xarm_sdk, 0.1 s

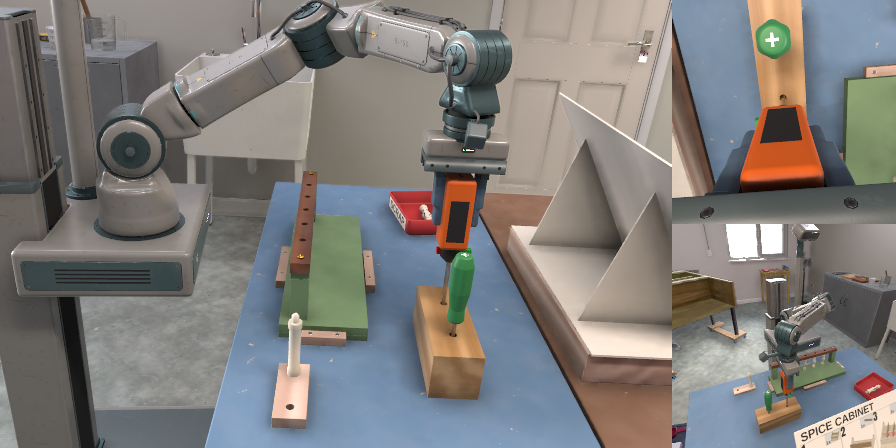R 572 -298 218, 0 0 -100, -100 9 0, 42. Base. Camera 310 -1101 563, 10 91 -41, 99 -9 5
arm.set_servo_cartesian([571.9, -297.8, 218.3, -179.7, -0.1, -95.0])
arm.set_gripper_position(323)
base.move(0.0, 0.0, 0.0)

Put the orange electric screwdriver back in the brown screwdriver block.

arm.set_servo_cartesian([572.5, -296.9, 191.2, -179.8, -0.1, -95.0])
arm.set_gripper_position(246)
base.move(-0.2, 0.0, 0.0)
